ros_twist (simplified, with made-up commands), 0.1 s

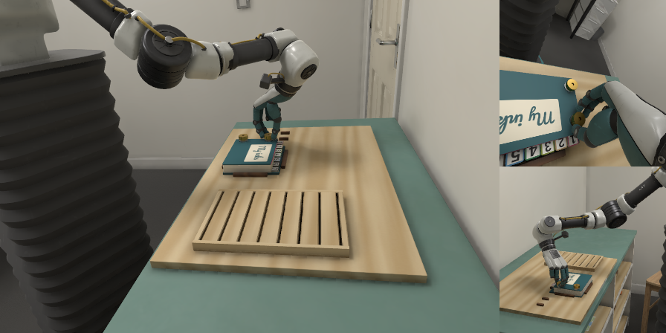R 385 -440 65, 0 0 -100, 10 100 0, 18, tips 15 29 124, 24 63 125, 7 62 125, -10 40 65, -21 39 59. Base. Camera -333 -1018 404, 67 61 -43, 64 -76 -9

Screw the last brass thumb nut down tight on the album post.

twist: {linear: {x: 0.004, y: -0.003, z: 0.002}, angular: {x: 0.00, y: 0.02, z: -1.71}}
gripper: {position: 0.003}
thumb: {thumb_x: 0.000, thumb_y: 0.000, thumb_z: 0.000}
index: {index_x: 0.000, index_y: 0.000, index_z: 0.000}
middle: {middle_x: 0.000, middle_y: 0.000, middle_z: 0.000}
ring: {ring_x: 0.000, ring_y: 0.000, ring_z: -0.016}
little: {little_x: 0.000, little_y: 0.000, little_z: 0.000}
cmd_vel: {linear: {x: 0.000, y: 0.000}, angular: {z: 0.00}}
